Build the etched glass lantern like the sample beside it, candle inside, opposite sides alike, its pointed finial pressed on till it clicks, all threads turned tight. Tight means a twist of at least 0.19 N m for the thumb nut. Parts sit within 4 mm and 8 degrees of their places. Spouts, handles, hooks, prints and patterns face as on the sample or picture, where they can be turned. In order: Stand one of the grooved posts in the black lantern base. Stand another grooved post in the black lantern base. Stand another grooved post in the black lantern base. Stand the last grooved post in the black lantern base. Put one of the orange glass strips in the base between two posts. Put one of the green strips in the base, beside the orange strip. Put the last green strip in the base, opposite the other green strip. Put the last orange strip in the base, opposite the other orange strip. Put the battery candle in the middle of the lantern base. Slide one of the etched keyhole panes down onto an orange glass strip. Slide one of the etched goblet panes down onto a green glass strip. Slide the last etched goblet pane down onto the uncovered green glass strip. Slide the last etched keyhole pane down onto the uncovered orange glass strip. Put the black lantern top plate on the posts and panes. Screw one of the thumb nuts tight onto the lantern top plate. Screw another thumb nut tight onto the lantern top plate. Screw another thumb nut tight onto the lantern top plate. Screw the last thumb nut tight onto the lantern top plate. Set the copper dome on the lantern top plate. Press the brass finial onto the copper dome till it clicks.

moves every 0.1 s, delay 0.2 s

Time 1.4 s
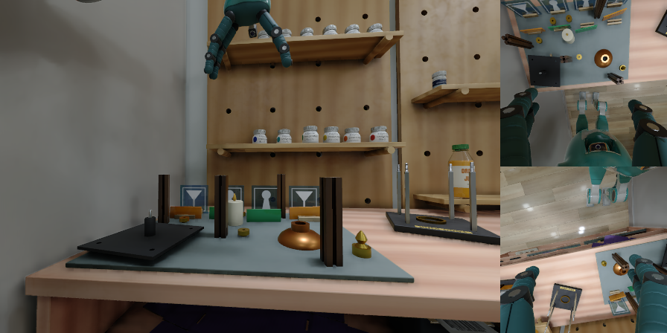C498 R566450288500600501403500526126t500425646i512574647m488574647e616428248 L497445338500600502597500475126t500575645i512426647m488426647e436424313 E513499

R500477500e498478498 L500477500e501477496
R500476499e498477497 L500476500e501477496
R500476499e498476497 L500476499e501477495
R500476499e498477497 L500476499e501477495
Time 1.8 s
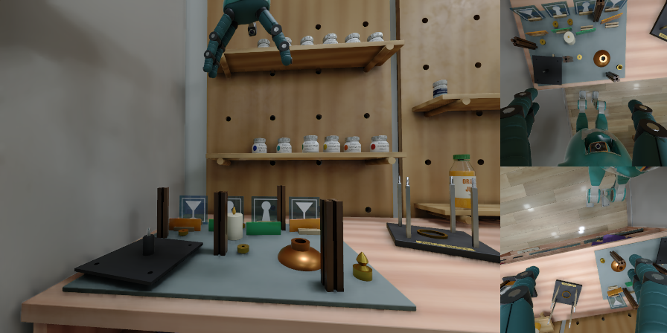C500 R568451288500600501403500525126t500425646i512574647m488574647e618429247 L498446337500600502597500476126t500575645i512426647m488426647e439425310 E513499

R500477500e498477497 L500477500501500500500e501477495
R500477500501500499500e498477497 L500476500e501477495
R499477499e498477496 L500477499e501477494
R499478499e498478496 L500478499e501477494
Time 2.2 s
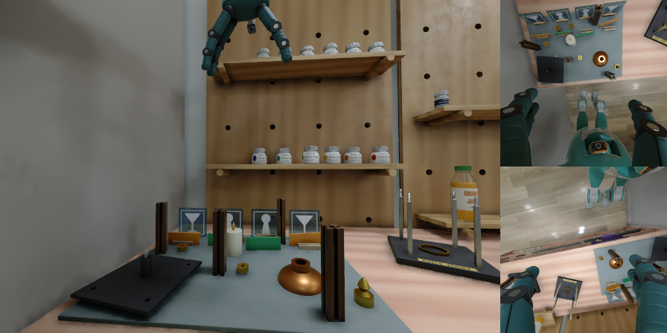C498 R566449286501600501403500524126t500425646i512574647m488574647e615427244 L496444335500600503597500476126t500575645i512426647m488426647e438423305 E513499

R500478499e498478496 L500478499e502477493
R500476500e497476494 L500475500e502475492
R500476500e496476494 L500476500e503475490
R500478500e496478494 L500478499e504476489
